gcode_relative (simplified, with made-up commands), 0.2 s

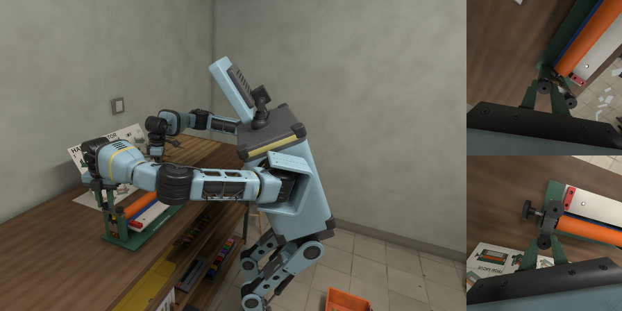R 533 -49 160, 1 0 -100, -11 99 0, 26. L 648 228 160, 1 0 -100, -100 4 -1, 26. Base. Camera 226 1009 719, -2 -91 -41, -100 0 5

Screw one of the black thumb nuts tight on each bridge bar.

T1 G91 G1 X0.0 Y-0.1 Z0.0 A0.4 B0.3 C-22.9 S0.3
T2 G91 G1 X0.0 Y0.0 Z0.0 A0.3 B0.2 C-22.9 S0.0
